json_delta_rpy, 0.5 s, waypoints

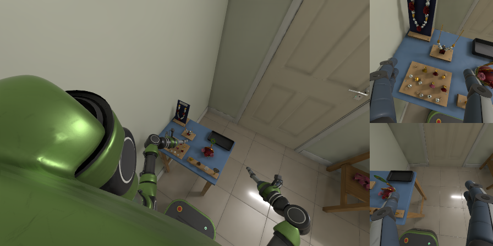R 465 -189 275, 76 11 -64, 14 -99 0, 126, tips 0 -75 146, 12 74 147, -12 74 147. L 466 346 142, 68 15 -72, 21 -98 0, 126, tips 0 75 145, 12 -74 147, -12 -74 147. Base. Head 32 56. Camera 92 39 1024, 47 30 -83, 54 -84 0

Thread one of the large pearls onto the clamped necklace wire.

{"right": {"position": {"x": 0.1, "y": 0.1, "z": 0.0}, "index": {"index_x": 0.0, "index_y": -0.1, "index_z": 0.0}, "middle": {"middle_x": 0.0, "middle_y": -0.1, "middle_z": 0.0}}, "left": {"position": {"x": -7.9, "y": -1.7, "z": -20.0}, "rotation": {"roll": -0.8, "pitch": 2.8, "yaw": 0.0}}, "base": {"forward": 0.0, "left": -0.2, "turn_left": 0.0}, "head": {"pan": -0.1, "tilt": 0.0}}
